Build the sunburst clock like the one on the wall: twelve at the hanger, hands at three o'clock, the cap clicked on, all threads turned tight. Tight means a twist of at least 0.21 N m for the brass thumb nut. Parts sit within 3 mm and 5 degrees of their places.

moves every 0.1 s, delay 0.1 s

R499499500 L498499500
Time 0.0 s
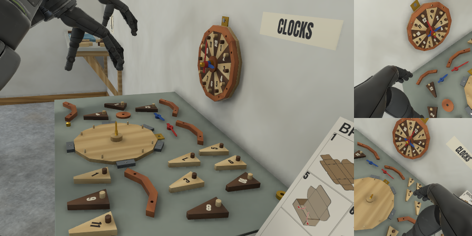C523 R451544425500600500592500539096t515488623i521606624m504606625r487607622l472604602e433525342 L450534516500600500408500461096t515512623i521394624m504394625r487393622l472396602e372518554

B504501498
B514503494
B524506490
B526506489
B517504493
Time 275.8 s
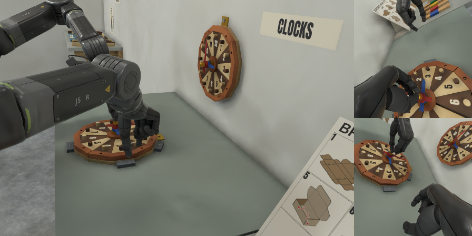C523 R480585398500600500531500595023t515520625i515573625m507543574r490540566l479539560e437537307 L457592459500600499421501562000t516457623i523446625m506448624r490460565l479461558e394518535

L498517501t499507502
L498521501m501493504
L498524502t500507502m501493504
L498527502m501493504
L500528503m500500499
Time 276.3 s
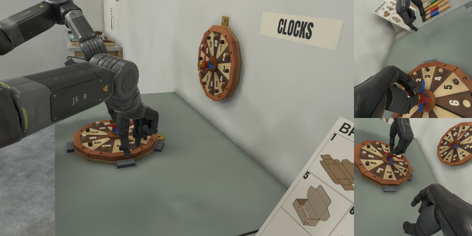C523 R479585398501600500531500595023t515520625i515573625m507543574r490540566l479539560e437537307 L456593458502600499421502562001t513460623i523445626m506443626r490460566l479461560e395518534

Lt503506503m500503499
Lt502497500i500502500m500500501
L498513505t501488497i500503499m500499501r500500499l500500499
Lt500483495i500504498m500500501r500500497l501500497
hold
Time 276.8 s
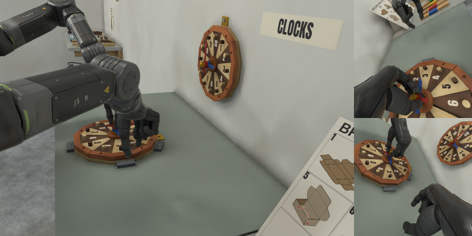C523 R479585398500600500531500595023t515520625i515573625m507543574r490540566l479539560e437537307 L457597458502600499422502562013t516472627i524445626m506444622r490460566l478461560e396520534

L499511504r500500497
L499507504r500500497l500500498
L499503504r500499498l500499498
L499499504i499502500
L499495503i499504499m499503500
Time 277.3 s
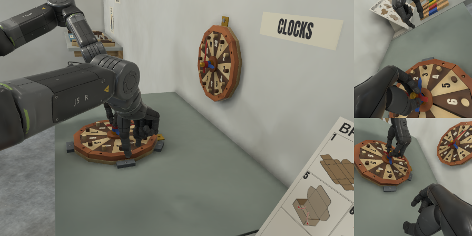C523 R480585398500600500531500595023t515520625i515573625m507543574r490540566l479539560e437537307 L456597458501600499422501562008t516467625i524446625m507443623r490460562l479461556e396520534

L499491502t500488497i498505498m499505499
L500488501500500500500i498507498m499507498r500500499
L500489501t500488497m500508497r499499498l500499499
L499491500t501486495i498507497l500499498
Lm500506497r500500497e499495498
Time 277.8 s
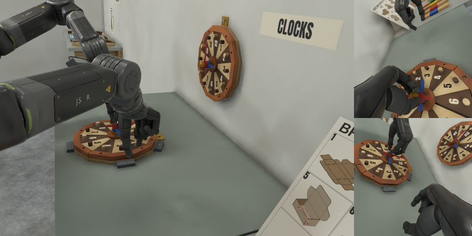C523 R480585398500600500531500595023t515520625i515573625m507543574r490540566l479539560e437537307 L457593459500600500421500562007t516466625i524446625m506442625r490459561l479460555e394518535

Lt500488496i499504498m500505497r500499497l500499498
Lt500490497l500499498
L499499501t500487497i499506498m500507497
Lt501486495i498507497m500508496r500499499l500500499
L499498501t500492498i499504499m500504498
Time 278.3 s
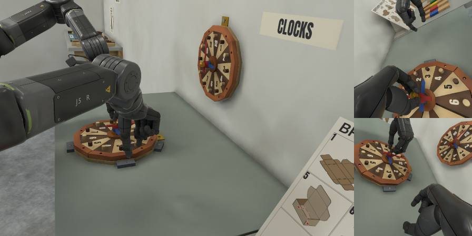C523 R480585398500600500531500595023t515520625i515573625m507543574r490540566l479539560e437537307 L457592459500600500421500562007t516466625i524446625m506442624r490458557l478458552e394517534

L499497501t500500499i500499500m500499500r500500501l500500501
L499497501501501500500t500501500r500501501l500500501
Lt500501500i500498500m500498500
L499500500t500502500i500498500m500498500
L499502501t500502500i500497500m500497500
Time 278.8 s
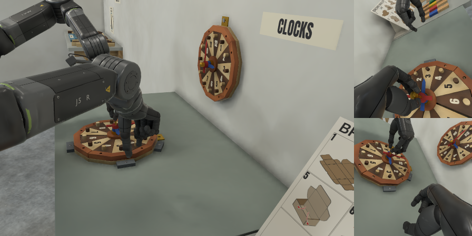C523 R480585398500600500531500595023t515520625i515573625m507543574r490540566l479539560e437537307 L457591459500600500422500563010t515468625i524444625m506441625r490458558l478458552e394517534

L499503501t500506499i500490500m500492500r500500502l501501502
L498504501r500501504l500501503
L498505500m500496500l501502505
L499505500t500501500m500500501
L499504501r500500502
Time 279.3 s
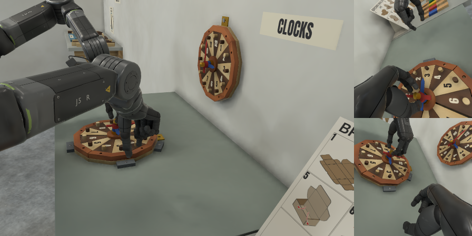C523 R480585398500600500531500595023t515520625i515573625m507543574r490540566l479539560e437537307 L457593459500600500422500563025t515473624i524434625m506433625r490459561l478460555e395518534

L499503501r500500502l501501502
Lr500500502l500500502
Lr500500502
Lr500500502l500500501
hold
Lm500499500r500501501
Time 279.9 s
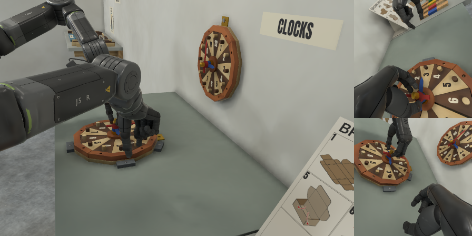C523 R480585398500600500531500595023t515520625i515573625m507543574r490540566l479539560e437537307 L457595459500600500422500563025t515473624i524434625m506434625r490459565l478461560e395518534

Lt500497500i500502500m500503500
L499500501t500495500i500504500m500505500
Li500504500
Lt500496500i500505500m500506500
Lt500496500i500505500m500505500
Lt500496500i500505500m500505500
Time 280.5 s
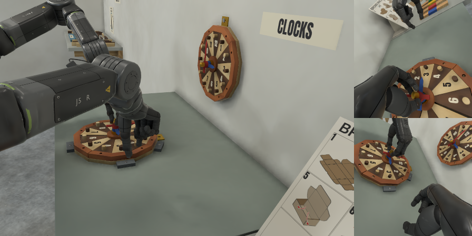C523 R480585398500600500531500595023t515520625i515573625m507543574r490540566l479539560e437537307 L457595459500600500422500563014t515468624i524439625m506440626r490460566l479461560e395518534

Lt500496500i500505500m500506500
Lt500499499i500501499m500501499
Lt500494498i499502499m500502498r500500499l500500499
Lt500491497i499502499m500502498r500500497l501500497
L498498501
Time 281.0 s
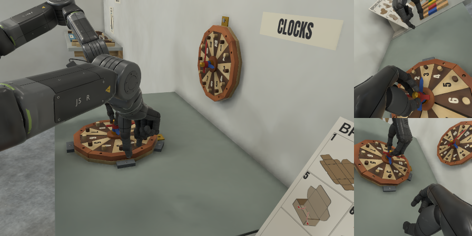C523 R480585398500600500531500595023t515520625i515573625m507543574r490540566l479539560e437537307 L457595459500600500422500563010t515467624i524441625m506443625r490460565l478461559e395518534

L498496501t501493498m500503499r500500497
L499495500i499504499r500500497l501500497
hold
Lm500504498r500500497
Lr500499498l500499498
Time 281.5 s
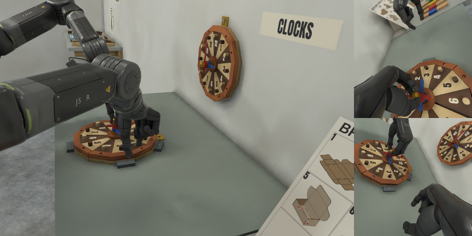C523 R480585398500600500531500595023t515520625i515573625m507543574r490540566l479539560e437537307 L457594459500600500422499563009t516466624i523441626m507442625r490460561l479461555e395518534

hold
hold
L498497501m499503499r499499499l500499499
L498495501
L498493501
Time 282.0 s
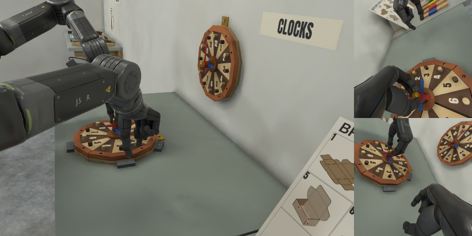C523 R480585398500600500531500595023t515520625i515573625m507543574r490540566l479539560e437537307 L457594459500600500422499563009t516466624i523441626m506443625r490459558l479459553e395518534

L499493501t500494499r500499499
L499494501
L499495501
hold
hold
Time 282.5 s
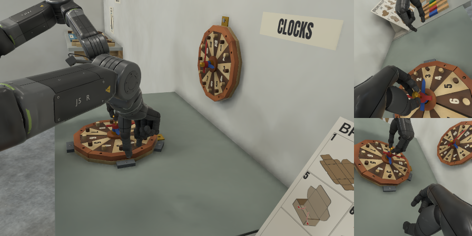C523 R480585398500600500531500595023t515520625i515573625m507543574r490540566l479539560e437537307 L457591459500600500422500563009t515466625i523441626m506443625r490458558l479459553e394517534

hold
L498500500499499499500
L498501500
L498502501
L498503501499500500500
L499504500
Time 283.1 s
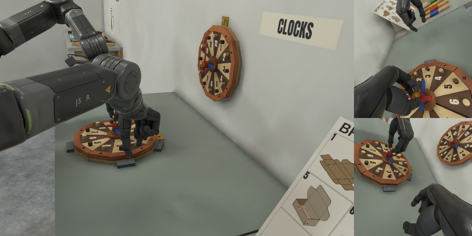C523 R480585398500600500531500595023t515520625i515573625m507543574r490540566l479539560e437537307 L456592459501600500421501562009t515466625i523441626m506443625r490458558l479459553e394517535

L499504500
L499504501
L498503501
L498502501
hold
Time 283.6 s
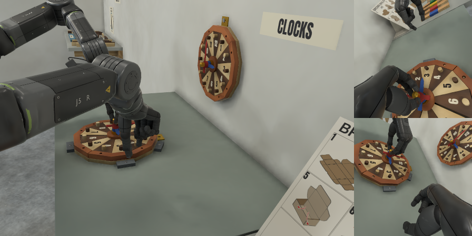C523 R480585398500600500531500595023t515520625i515573625m507543574r490540566l479539560e437537307 L456594459500600499421501562009t515466625i523441626m506443625r490458558l479459553e394519535

hold
hold
Lt500497499i500502499m500501500
Lt501500500i500501500m500501500
Lt500501500i500499500m500499500
L499498500t500502500i500498500m500498500
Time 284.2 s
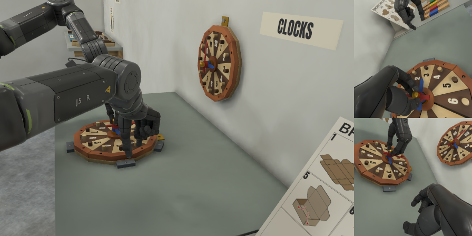C523 R480585398500600500531500595023t515520625i515573625m507543574r490540566l479539560e437537307 L456594459500600499421501562009t515466625i523441625m506443625r490458558l479459553e394519535

L499496500t500502500i500497500m500497500e500496498
L499494500t500503500i500497500m500497500e499494498
L499493501t500503500i500496500m500495500r500500502l500501502
L500493501501500500500r500500504l501502503
L500493501r500501503l500502505
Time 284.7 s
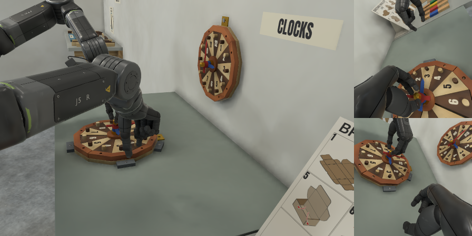C523 R480585398500600500531500595023t515520625i515573625m507543574r490540566l479539560e437537307 L456593459500600499422501562017t515470625i524437626m506439625r490458558l479459553e394517535

Ll500501504
L499497501r500500502l500500503
Lr500500502
L499498501l501500502
Lr500500502
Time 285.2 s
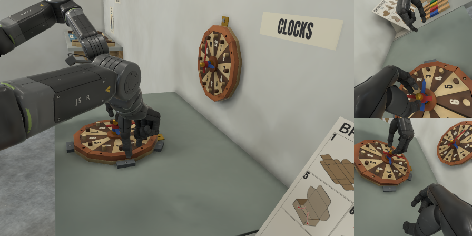C523 R480585398500600500531500595023t515520625i515573625m507543574r490540566l479539560e437537307 L457591459500600500421500562021t515471625i524435626m506436626r490459563l478461558e394517534

Lr500500502
Lt500494500i500506500m500506500r500501503
L499498500500501500500
Lt500494500i500506500m500506500
Lm500502500
Lt501492497i499505498m500504498r500500499l500500499
L499500501t500498500i500503500m500502500r499500500l500499500
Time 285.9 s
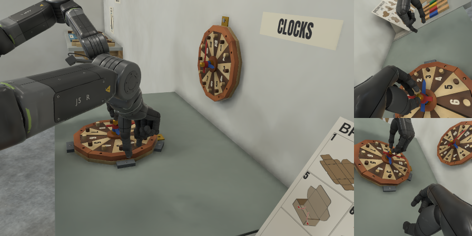C523 R480585398500600500531500595023t515520625i515573625m507543574r490540566l479539560e437537307 L457591459500600500422500563009t515465625i524441626m506442626r490460566l479461560e394517534

L499502501t500494498i500503499m500503498r500500499l500500499
L499503501t501489496i499505498m500505497r500500497l500500498
L498503501t499501500i500499500m501500500r500500501l500501500
L498504501t500499500i500501500m500501500r500500501l501500500
L499506501t500503501i500500501m500499501r500499499l500499499
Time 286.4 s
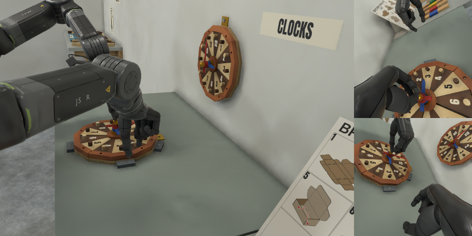C523 R480585398500600500531500595023t515520625i515573625m507543574r490540566l479539560e437537307 L457592459500600500422500563000t516457622i523446624m506447623r490460564l479461558e394517534

L499509501t500499500i500502500m500501500r500500497
L499512501r500500497l500500497
L498514501r500500497l500500498
L498516501l501499498
L498518501r500499498l500499498
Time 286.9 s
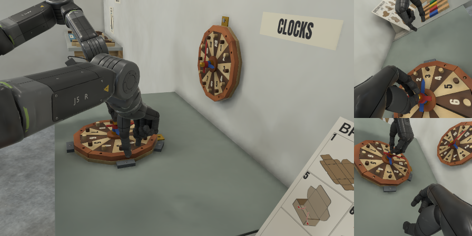C523 R479585398500600500531500595023t515520625i515573625m507543574r490540566l479539560e437536307 L457593459502600500422502563000t515459623i523447625m506447623r490460562l479461556e395518534

L499520501r500499498
L498521501l500500498
L498522502r500499498
L498523502
L499524502
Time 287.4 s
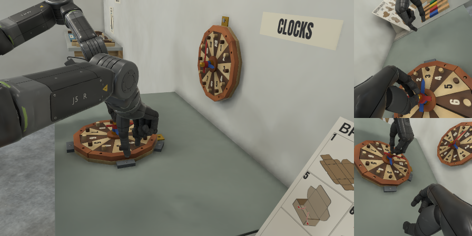C523 R479585398500600500531500595023t515520625i515573625m507543574r490540566l479539560e437537307 L457593459502600500422502563000t515460623i523447625m506447623r490458559l478460553e395518534

R502501501 L502501501500500500500
Lr500500501l500500501
hold
Lt500497499i500501499m500501500
hold
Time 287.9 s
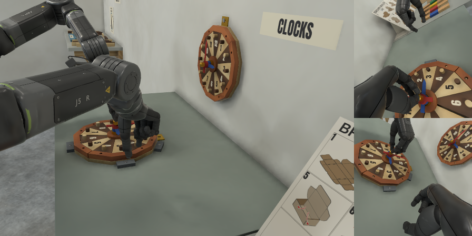C523 R480585398500600500531500595023t515520625i515573625m507543574r490540566l479539560e437537307 L457592459502600500422502563000t516460623i523447625m506447624r490458559l478460554e395518534

L500502501
L500501501
L500500501
L499499502
Lt500508501i501493501m500493501r500501505l501501505
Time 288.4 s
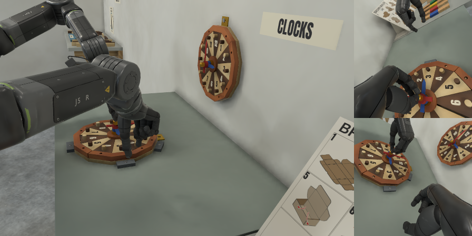C523 R480585398500600500531500595023t515520625i515573625m507543574r490540566l479539560e437537307 L457592459502600500422502563000t515459623i523447624m506447624r490458559l478460554e394518535

L498498502500500501500t499515502i501488501m500487501
L497497501500500502500i500487501m500487501r500501505
L497496501500500502500t500509501l500500502
L498497501
Lr500500501
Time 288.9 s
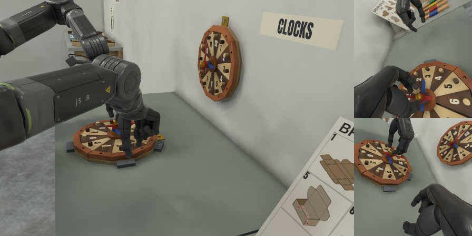C523 R480585398500600500531500595023t515520625i515573625m507543574r490540566l479539560e437537307 L457591459500600500422500563024t515473625i524434625m506434625r490460565l479461559e394518535

hold
L499501501
L499503501
L499504501
L499504501
L499505501
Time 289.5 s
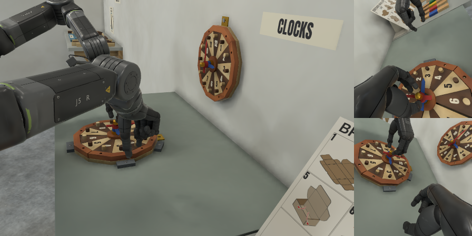C523 R480585398500600500531500595023t515520625i515573625m507543574r490540566l479539560e437537307 L457592459500600500422500563025t515474625i524433625m506433625r490459566l479461560e394518535

L498505500
L498504500
Le501498498
L499500501
L499499501
